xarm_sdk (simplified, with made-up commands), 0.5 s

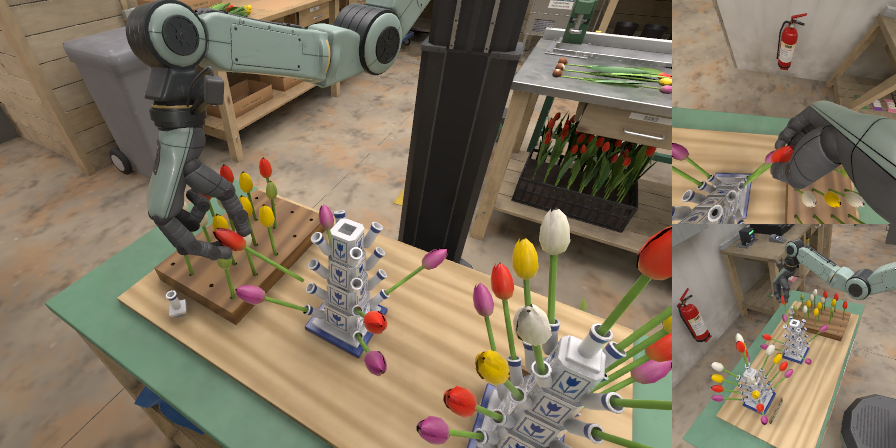R 742 -193 1072, -25 44 -87, 79 -42 -44, 20, tips 20 36 149, 31 75 149, 8 74 149, -14 50 72. Camera 1029 113 1431, -68 -32 -66, -41 91 -2
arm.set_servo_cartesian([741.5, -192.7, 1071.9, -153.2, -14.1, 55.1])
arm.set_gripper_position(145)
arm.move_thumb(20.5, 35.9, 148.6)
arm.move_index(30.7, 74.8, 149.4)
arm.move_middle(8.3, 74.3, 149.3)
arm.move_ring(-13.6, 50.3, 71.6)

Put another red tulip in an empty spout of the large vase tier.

arm.set_servo_cartesian([741.5, -182.4, 1054.5, -153.1, -12.8, 55.9])
arm.set_gripper_position(37)
arm.move_thumb(20.4, 40.7, 147.5)
arm.move_index(30.0, 73.3, 149.1)
arm.move_middle(8.2, 73.6, 148.9)
arm.move_ring(-13.6, 50.3, 71.5)
